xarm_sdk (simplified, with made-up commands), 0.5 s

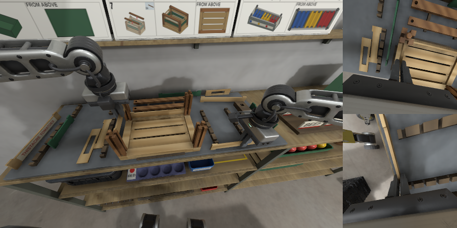R 382 -250 37, 0 -1 -100, 98 21 0, 5. L 402 216 139, 18 4 -98, 21 -98 0, 5. Base. Camera 121 7 426, 71 6 -70, 8 -100 0
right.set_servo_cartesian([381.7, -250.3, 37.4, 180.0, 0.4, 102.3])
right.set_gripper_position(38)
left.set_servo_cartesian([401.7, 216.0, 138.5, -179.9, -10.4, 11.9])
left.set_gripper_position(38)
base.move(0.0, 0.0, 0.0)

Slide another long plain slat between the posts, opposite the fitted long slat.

right.set_servo_cartesian([381.8, -250.4, 37.5, 179.9, 0.3, 102.2])
right.set_gripper_position(0)
left.set_servo_cartesian([400.8, 215.9, 75.3, -180.1, -11.0, 11.9])
left.set_gripper_position(0)
